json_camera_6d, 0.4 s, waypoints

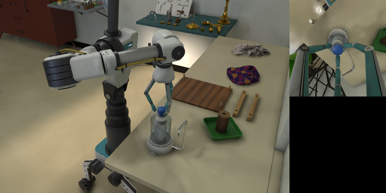R 70 54 1028, 0 84 54, 99 9 -13, 43, tips 0 -28 199, 25 14 199, -24 14 199. Camera 806, 0 -84 -55
{"arm": {"position": [0.070, 0.054, 1.028], "rotation": [0.160, -0.537, 0.828, 0.987, 0.089, -0.132], "gripper": 0.043, "thumb": [0.000, -0.028, 0.199], "index": [0.025, 0.014, 0.199], "middle": [-0.024, 0.014, 0.199]}}

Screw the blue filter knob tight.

{"arm": {"position": [0.070, 0.055, 1.028], "rotation": [0.164, -0.540, 0.826, 0.986, 0.092, -0.136], "gripper": 0.032, "thumb": [0.000, -0.021, 0.199], "index": [0.019, 0.011, 0.199], "middle": [-0.018, 0.011, 0.199]}}
